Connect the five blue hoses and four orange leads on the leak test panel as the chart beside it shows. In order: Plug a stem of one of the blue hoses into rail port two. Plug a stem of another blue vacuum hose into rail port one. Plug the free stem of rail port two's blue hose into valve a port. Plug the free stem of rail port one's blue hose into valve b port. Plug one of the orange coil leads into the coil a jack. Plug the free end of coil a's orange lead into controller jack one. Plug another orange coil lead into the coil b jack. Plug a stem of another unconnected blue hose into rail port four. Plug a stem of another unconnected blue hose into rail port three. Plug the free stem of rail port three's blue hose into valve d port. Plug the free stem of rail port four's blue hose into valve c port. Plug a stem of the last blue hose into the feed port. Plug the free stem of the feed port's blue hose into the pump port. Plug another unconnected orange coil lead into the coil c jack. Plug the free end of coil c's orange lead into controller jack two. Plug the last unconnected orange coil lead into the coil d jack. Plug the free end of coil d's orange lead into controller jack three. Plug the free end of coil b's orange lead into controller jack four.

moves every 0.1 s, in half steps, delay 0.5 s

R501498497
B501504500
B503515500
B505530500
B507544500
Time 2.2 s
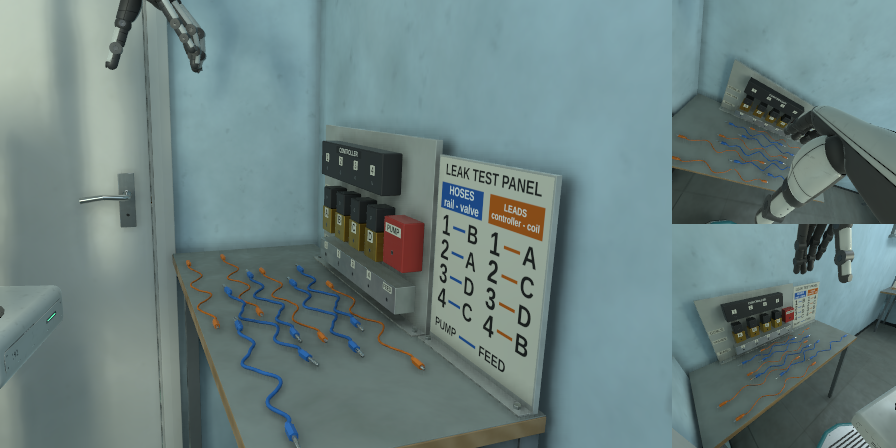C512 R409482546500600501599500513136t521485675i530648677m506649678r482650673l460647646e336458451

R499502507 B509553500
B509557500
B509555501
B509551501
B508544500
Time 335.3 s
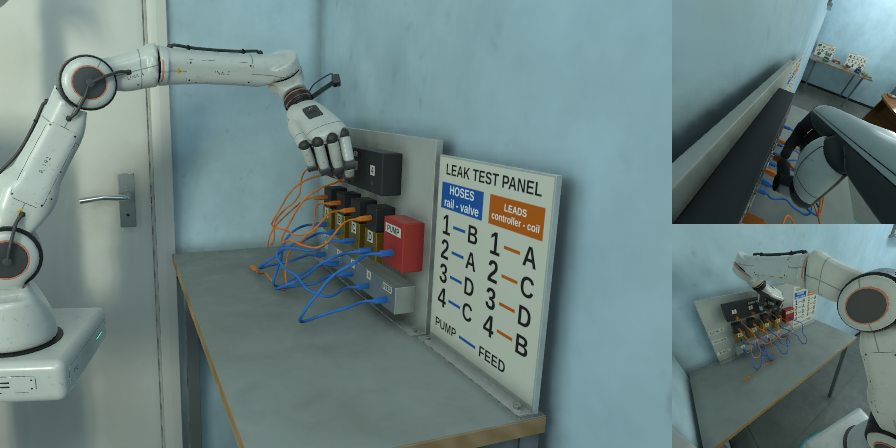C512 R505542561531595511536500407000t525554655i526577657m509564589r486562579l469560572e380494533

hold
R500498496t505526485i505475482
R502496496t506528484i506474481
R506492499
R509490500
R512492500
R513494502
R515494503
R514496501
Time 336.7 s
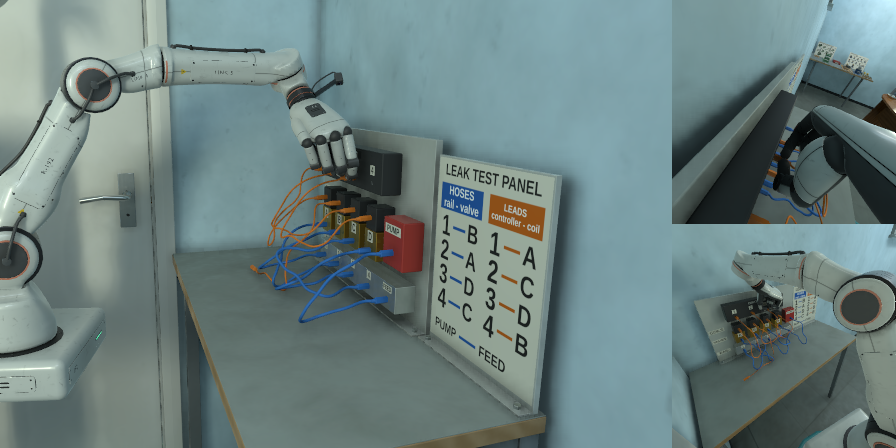C512 R507541562530595511536500407000t524555655i526577657m509564589r486562579l469560572e382495534

R496496493
hold
hold
R497496495
hold
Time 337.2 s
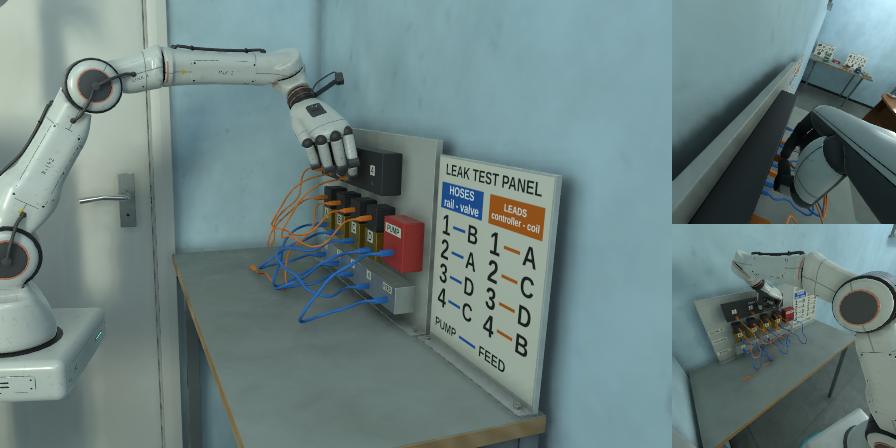C512 R507541562531595511536500407000t523555655i526577658m509564589r486562579l469560572e382495534

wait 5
R500496496t503521488i504479486
Rt501507496i501492496
Rt500499500i500501500
Rt500499500
Rt500498500i500502500
Rt500498500i499503500
Rt501494500i499507500m500499503r500499502l500499502
R496498498501500502500t501488500i499511499m500499508r500500505
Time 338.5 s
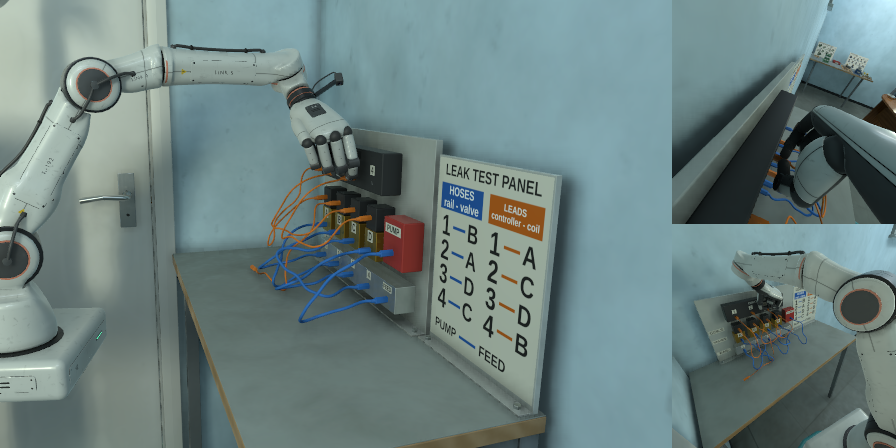C512 R507541562531595511536499407000t524554655i526577658m509564589r486562579l469560572e381495533

Rt501491499m500499508r500499506l501497507
Rt500497500m500500509r500495506l502496506
R499498498t500501500m500499508r500497507l501498507
Rm500500503r499500505l501499505
Rm500500503r500501504l500501504
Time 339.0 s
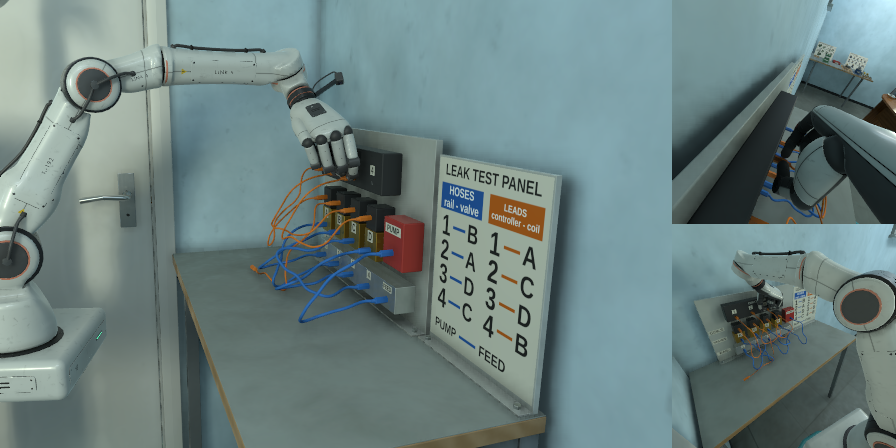C512 R507541562531595511536500407004t524548655i525583657m509563591r486561581l468559573e382495533

Rm500500503r500500503l500500502
Rm500500503
Rm500500502r500499502l501500501
Rr500499501
R495494496
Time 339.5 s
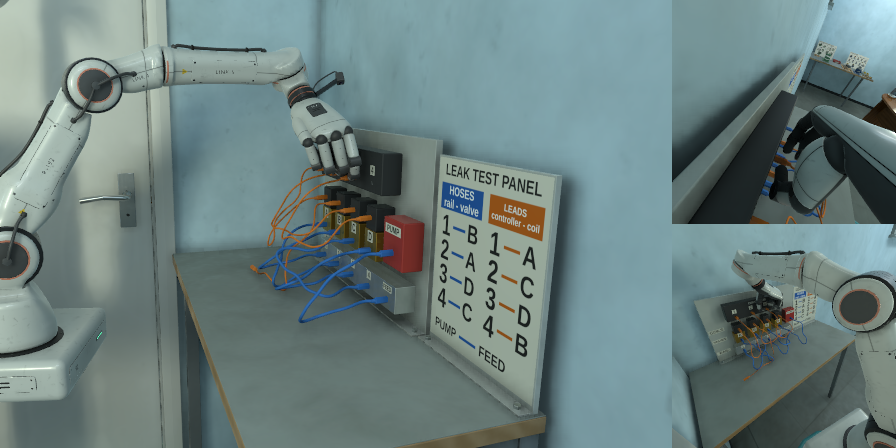C512 R507541562530595511536500407012t524543655i525591657m509562602r486558590l470555582e382495533

R484482493
R470468487
R444464479
R424474476500496500500
R410490491500486500500
R404504513499478503500
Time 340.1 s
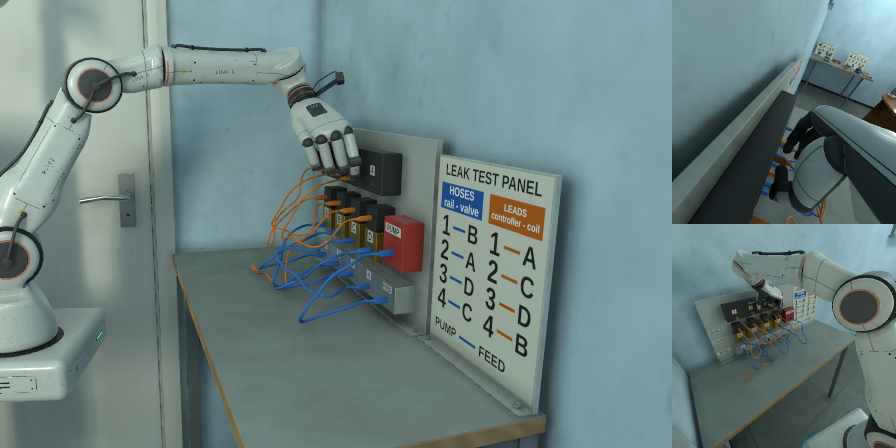C512 R506541561530595511536500407012t524543655i525591657m509562605r486557594l470556585e381494533

R406512528498472504500
R408518536498468504500
R412518539499466503500
R414520542500464504500
R416526543500464504500
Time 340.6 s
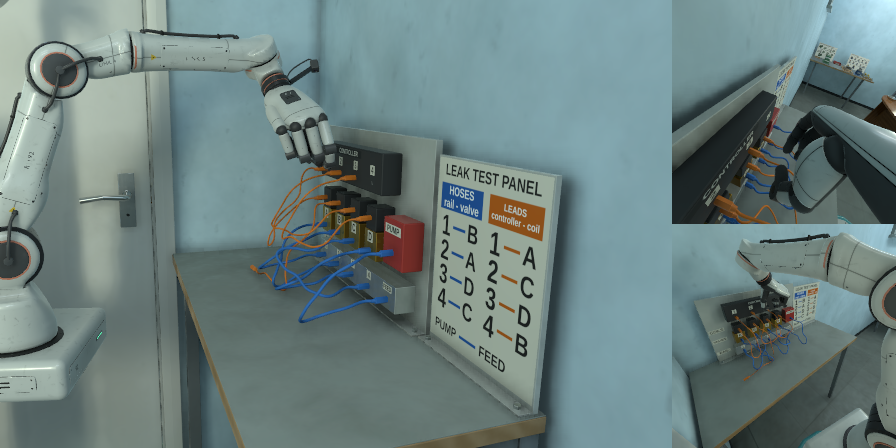C512 R488535559530594514542500409012t524543655i525591657m509562605r486557594l470556585e361486523

R419532544499462503500
R423538542498462504500
R426546540498462504500
R430556540500462504500
R436564537500460504500
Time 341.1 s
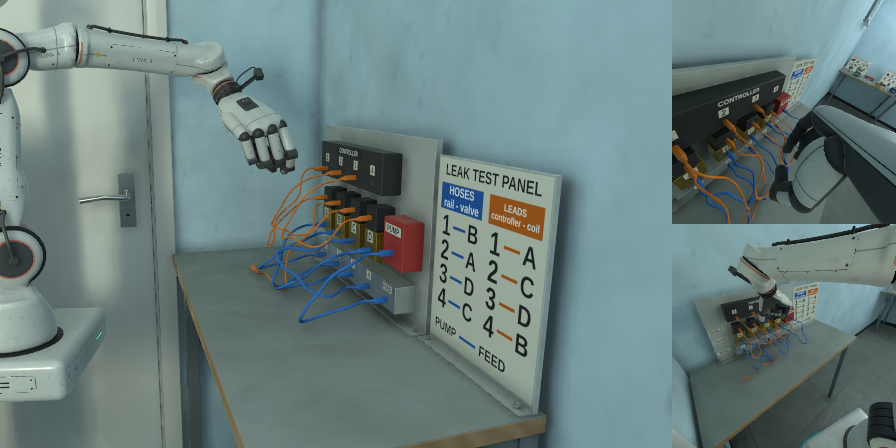C512 R464541570523595520568499427012t524543655i525591657m509562605r486557594l470556585e343484511

R443572533499460503500
R451576528499462503500
R458582526499464503500
R465588527499464503500
R480590530501466502500
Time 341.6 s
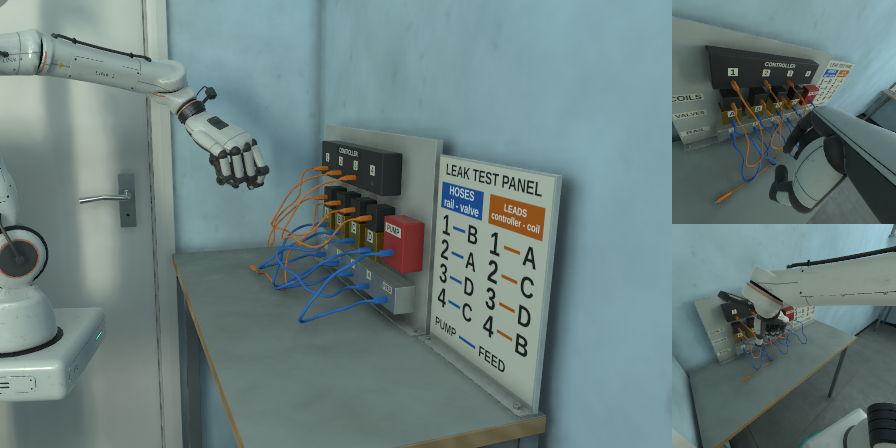C512 R443554582513596524590499456012t524543655i525591657m509562605r486557594l470556585e334486500

R496590534500470500500
R525582536500478500500
R549572537501484502500
R563552531503492501500
R561534523
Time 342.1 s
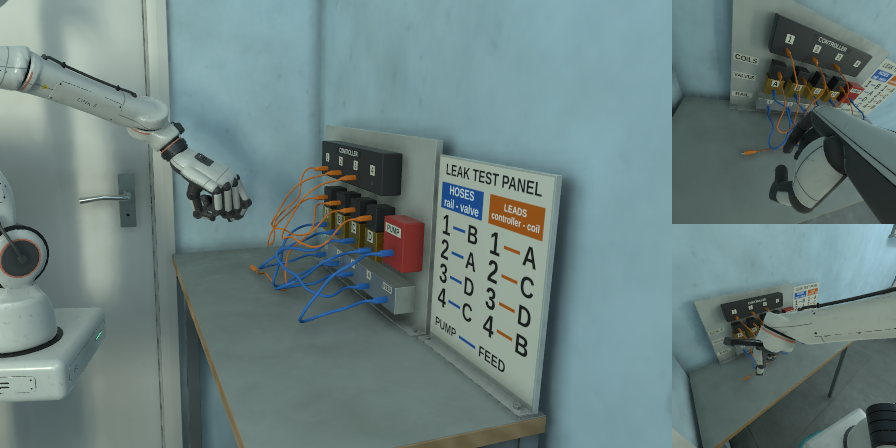C512 R430577591503597524599499490012t524543655i525591657m509562605r486557594l470556585e333486498

R547520514
R534512508
R520504503
hold
hold
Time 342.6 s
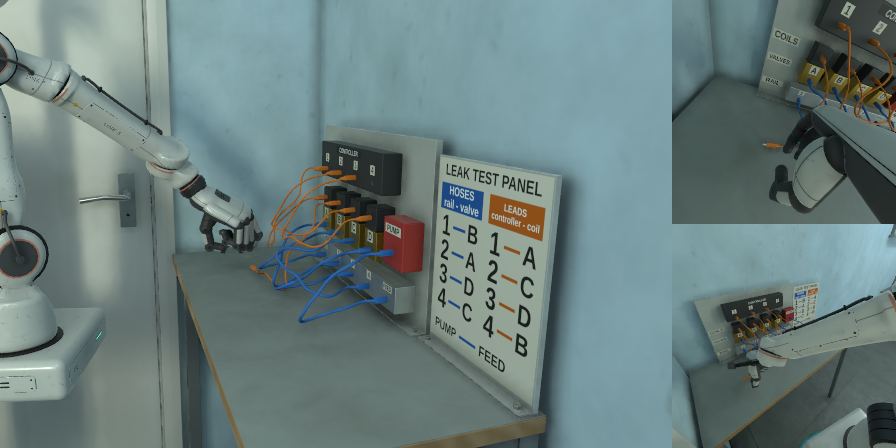C512 R440596600498597524600501506012t524543655i525591657m509562605r486557594l470556585e347484515

hold
hold
hold
R502498499
hold
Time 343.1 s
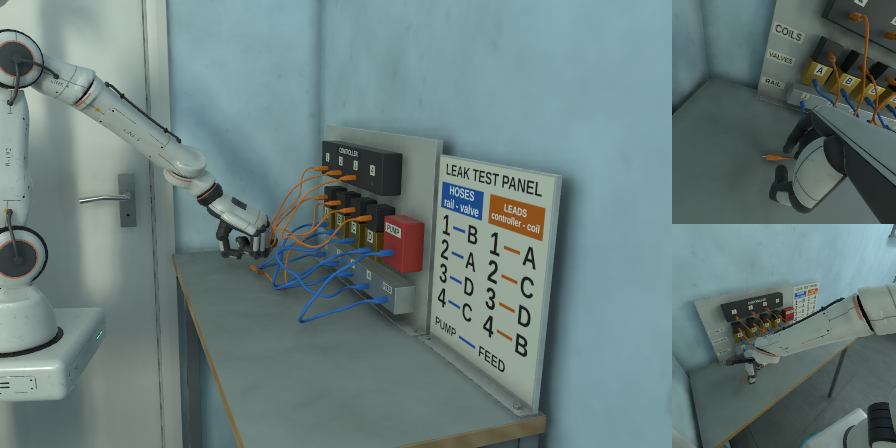C512 R446599602499597524600500506012t524543655i525591657m509562605r486557594l470556585e351485518

R502498499
hold
hold
hold
R506512506500498500500
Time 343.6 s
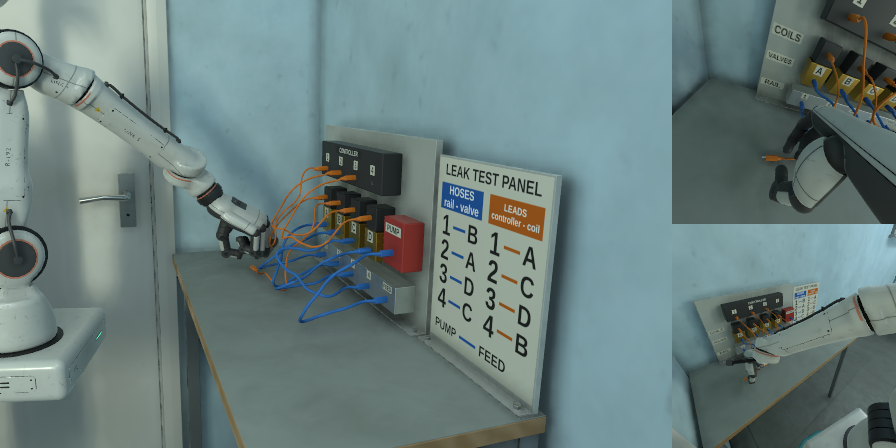C512 R446599603499597524600500505012t524543655i525591657m509562605r486557594l470556585e351485518

R510526513
R512536514500498500500
R510534513
R506526506
R501514502
hold
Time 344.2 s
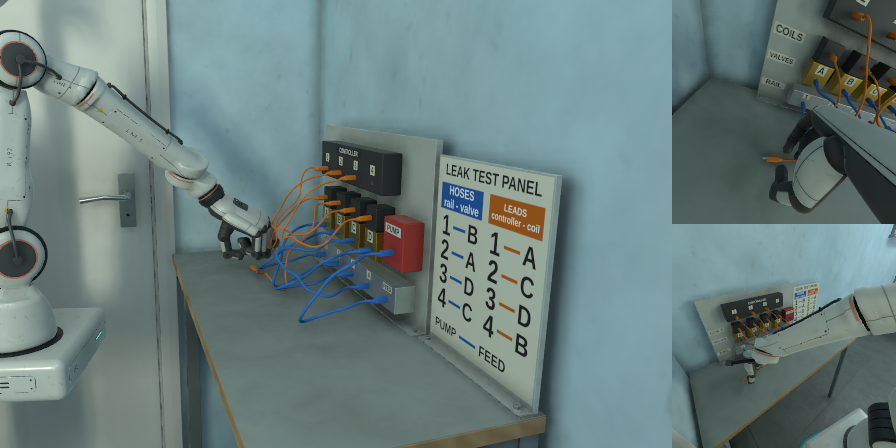C512 R447602604498597524600500506012t524543655i525591657m509562605r486557594l470556585e353485521

hold
hold
Rt500502500i500497500
Rt500504500i500495500
Rt500504500i500495500
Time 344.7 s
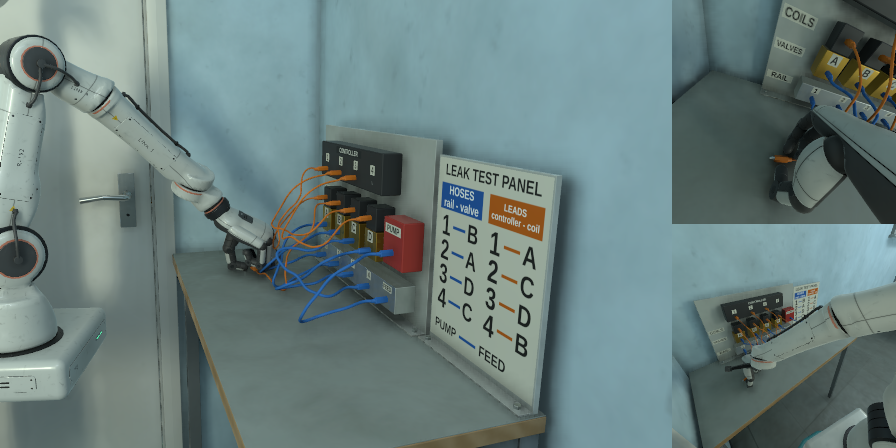C512 R449608606498597524600500507012t524543655i525591656m509562605r486557594l470556585e358486525

Rt500503500i501495500
Rt500503500i501495500
Ri501495500
Rt500503500i500495500
Rt500503500i500495500
Rt500504500i500495500
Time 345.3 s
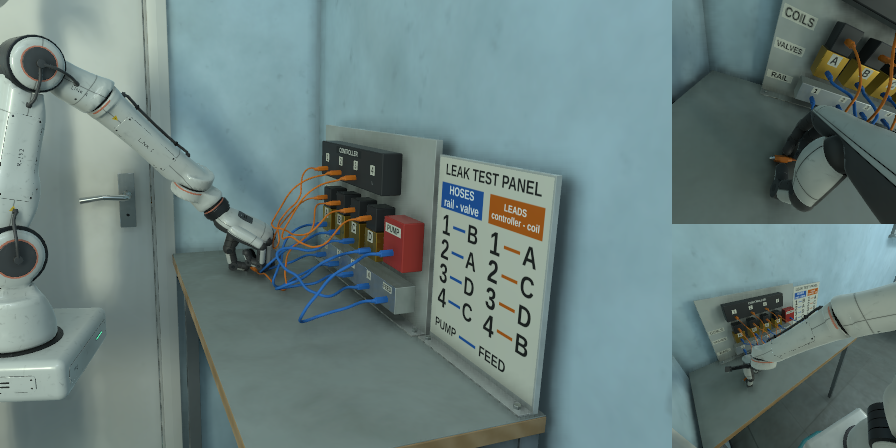C512 R449608606499597524600500507006t525547655i525586657m509562605r486557594l470556585e358486525

Rt500504498i501495497m500500499r500500499
Rt502515492i503485491m500500496r500501496l500500497
Rt503525486i505476484m500499495r500500496l501500496
Rt504527485i506475483m500500495r500500496
Rt503525486i505476484m500500495r500500496l501501496
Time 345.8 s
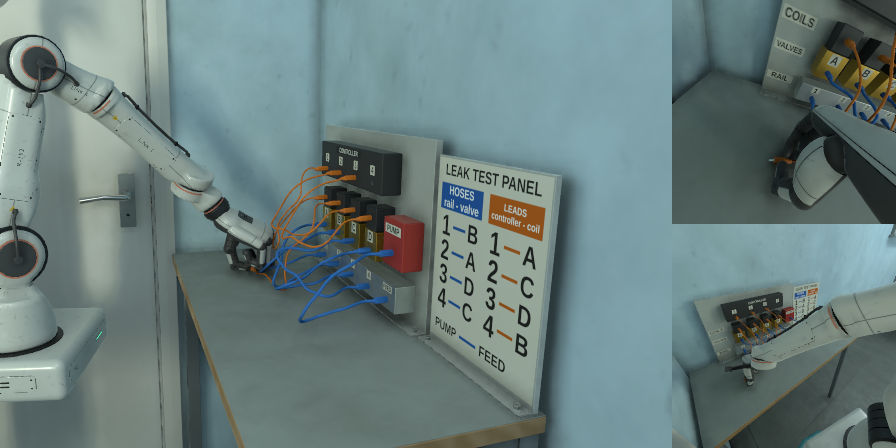C512 R449608606499597524600500507000t525550655i526579657m509562605r486557594l470556585e358486525

Rt502521489i504479487m500500496r500500496
Rt502517491i504483490m500500496r500501496l501501497
Rt501513494i502486493m500500496r500501496l500501497
Ri503487493m500500496r499501496l500501497
Rm500500496r499501496l500501497
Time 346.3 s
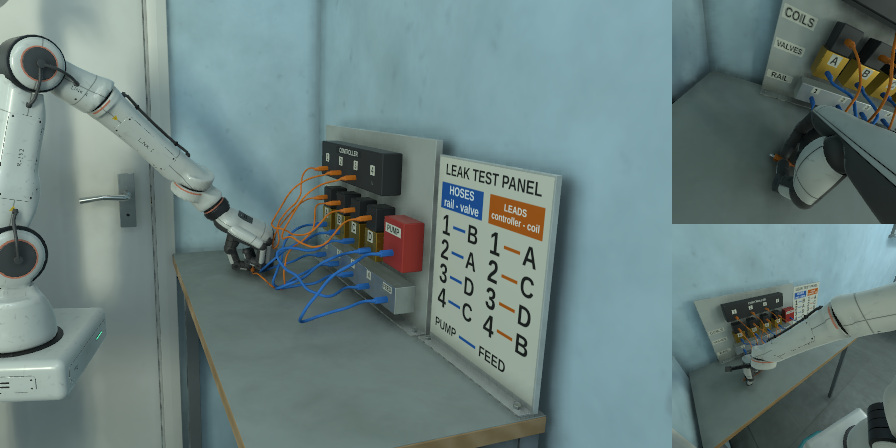C512 R449608606499597524600500507000t525553654i526577656m509562599r486557589l470556581e358486525

Rt501516492i503484491m500501496r499501496l500501497
Rt502519490i502481488
Rt503522488i502479486m500502498r500502498l500501498
Rt503523487i502478485
Rt504526485i504476483r500502499
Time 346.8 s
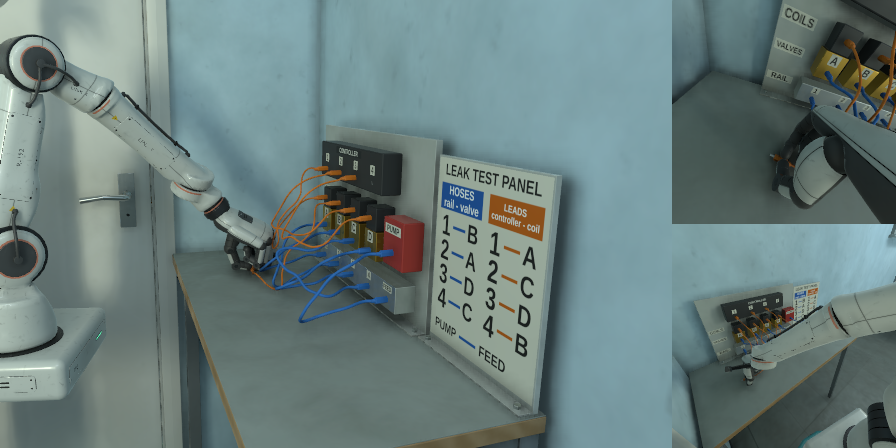C512 R449608606499597524600500507000t525553654i527577657m509562593r486558583l470558575e358486525

R498490497t505528483i506473481
R493480495
R475470489t505526485i506475483
R454466480t504522488i505478486m500501498r499502498l500501499
R435462470t503518491i504482489m500501497l500501498
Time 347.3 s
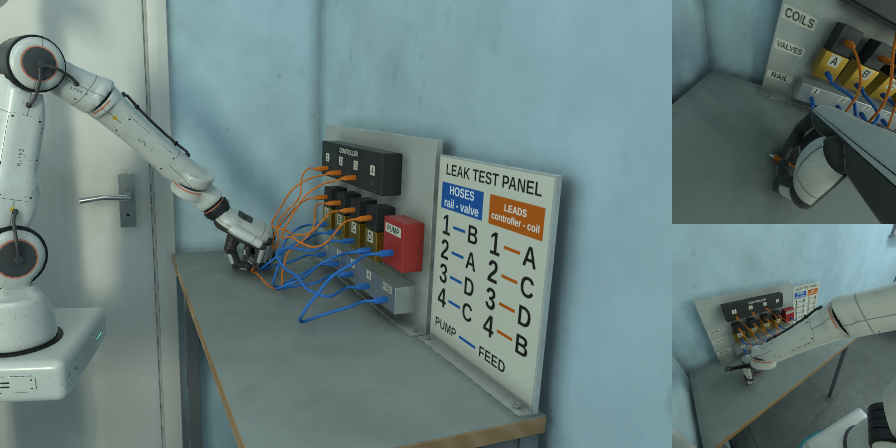C512 R449608606499597524600500507000t524553654i526576657m509564589r486560579l469559572e358486525

R424460460t503517492i504484490m500500498l500501499
R432456445501508502500t503520490i504481488m500499501r500500501l501499500
R455454429501516502500t504522488i505479486l501499501
R487456417499522503500t504525486i505476484m500500502
R514458411499526503500t505527484i506474481l501500501
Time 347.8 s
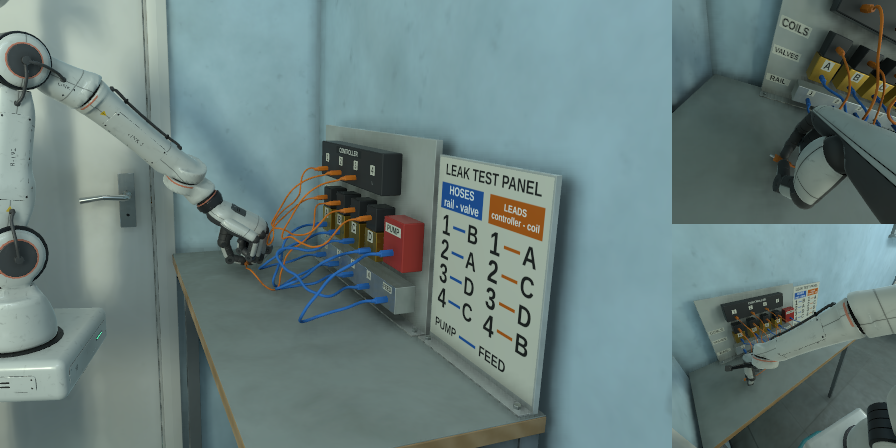C512 R442601603499597524600499507000t524553655i526576657m509565588r486562578l468560571e348484516

R530456416499528503500t505528483i506473480
R537450419501530502500
R540444424500532500500
R537438428500532500500
R539432434499532498500
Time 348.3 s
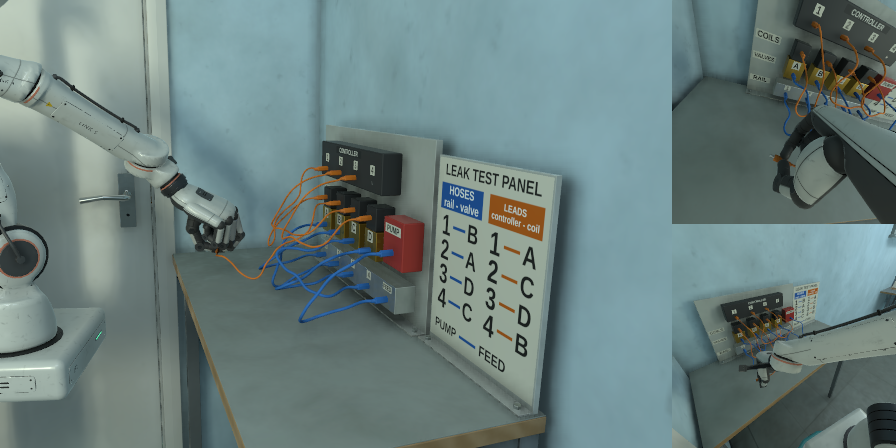C512 R431589586503597526600499493000t524554655i526576658m509564588r486562579l468560571e330487497

R538428437499532498500
R540426441499532498500
R542424444499532498500
R546426448498532501500
R552432450500532500500
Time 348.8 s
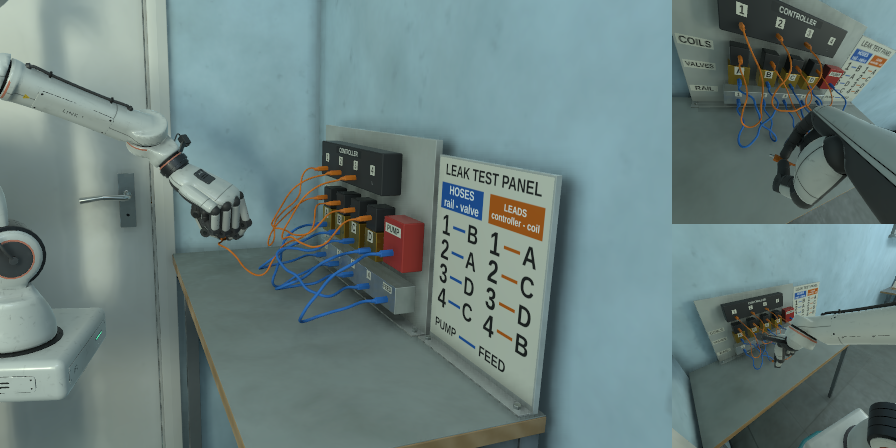C512 R439576567509596527595500468000t524554655i527576658m509564588r486562579l469560572e322489495

R562436451499532498500
R569440456498534497500
R578446460499534498500
R586456465501534497500
R593466470501532497500
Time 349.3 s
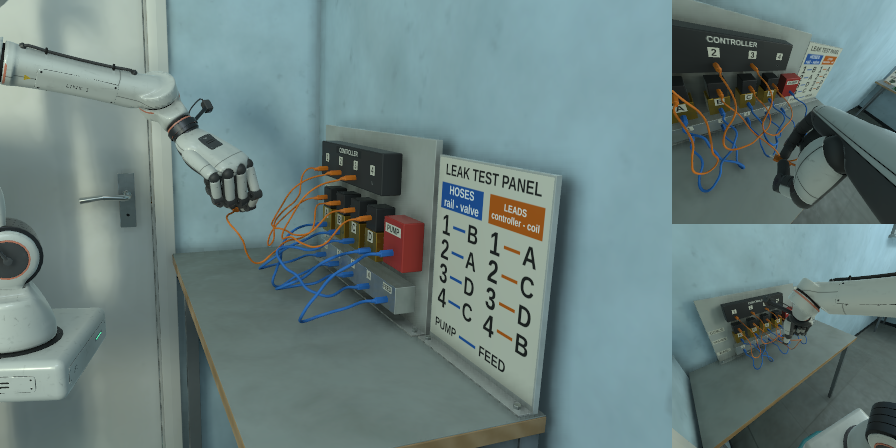C512 R452555550517596524580501440000t524554655i527576658m509564588r486562579l469560572e323488500

R596472475498530497500
R595480481498528497500
R596488487500526496500
R596502498500520496500
R592514508500512496500
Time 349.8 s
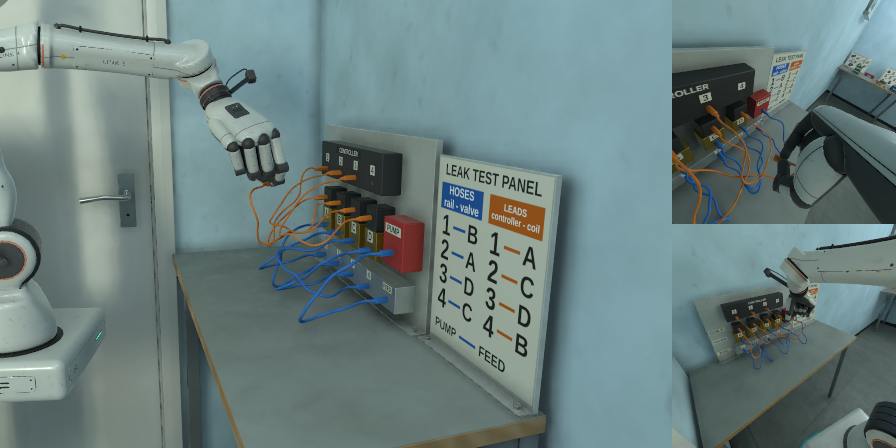C512 R470542540524595520560501420000t524554655i527576658m509564588r486562579l469560572e336485509

R573522516
R555520515
R535514512
R519506505
R506500503
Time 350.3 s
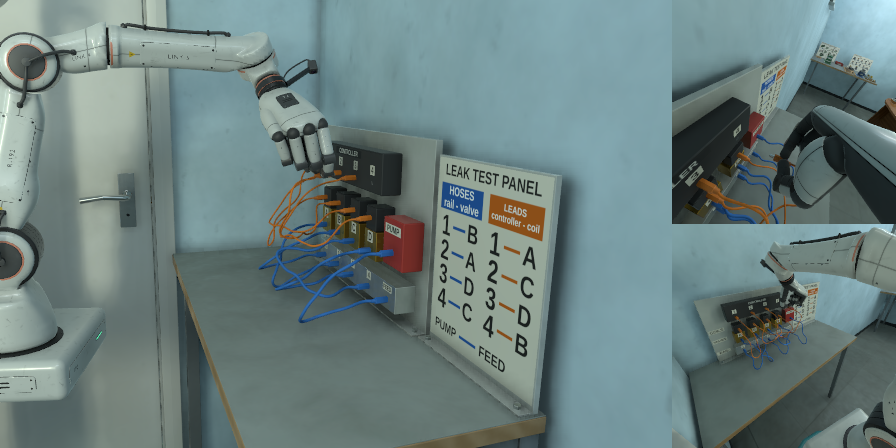C512 R499538536529595512538500408000t524554655i527576658m509564588r486562579l469560572e369488522

Rt504524486i505476483
Rt503520489i504480487m500501498r500501498l500501498
Rt502516492i503484490m500501497r500501497
Rt502514493i503486491m500500499r500500499l500500499
Rm500499501l501499501
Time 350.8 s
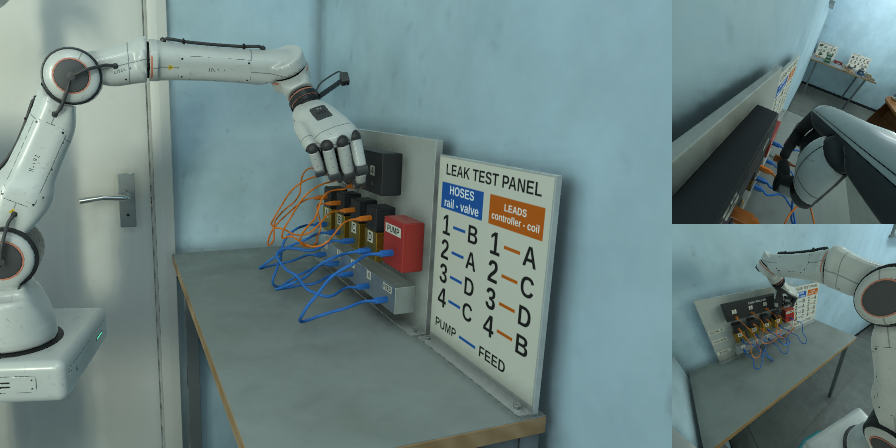C512 R511542539530595512537500407000t524554655i527576658m509564588r486562579l469560572e378491525

R496498498
hold
Rm500500501r500500501l501500501
hold
R496498498
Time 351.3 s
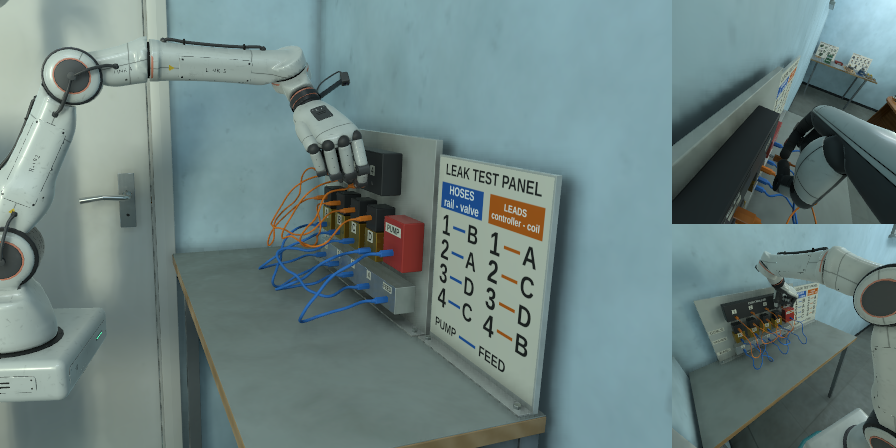C512 R511542539531594512537500407000t525553655i529576658m509565586r486562577l468560570e377491525

hold
hold
hold
R502496496501496502500t504514493i498486492
R504496495499494503500
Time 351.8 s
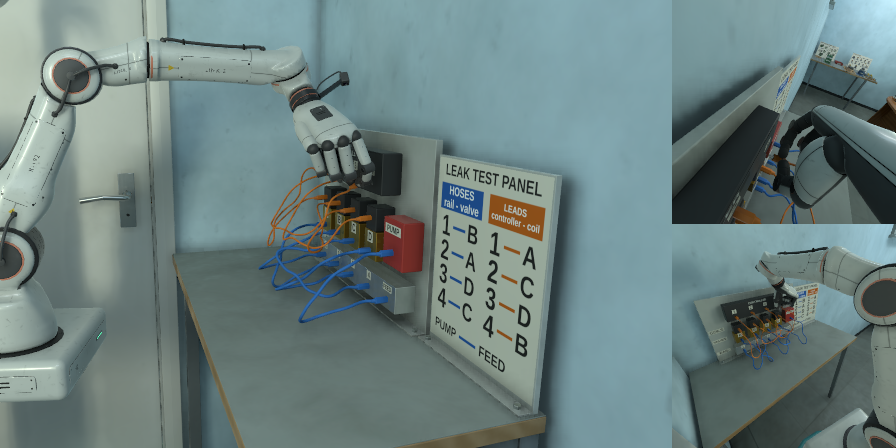C512 R510542539531594512537500407000t524553655i531576657m509564588r486562579l469560571e377491525

R505496497
R505498501
R505498501
R505498501
R505498501
R506498503t505516492i500485491
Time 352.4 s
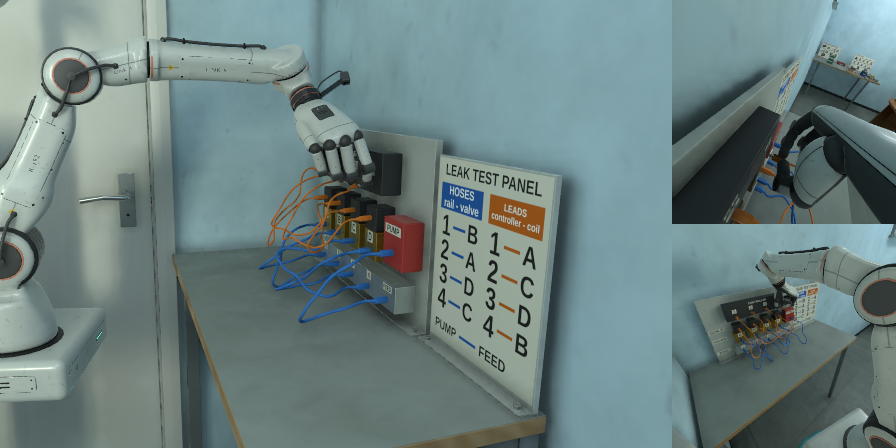C512 R511542539529595513540500408000t524553655i530576658m509564588r486562579l469560572e378491525

R509496504t505519490i500482489m500500501
R509498504t506521488i502480486
Rt506524486i505478485
R499498498t507527484i505475482
Ri505474482
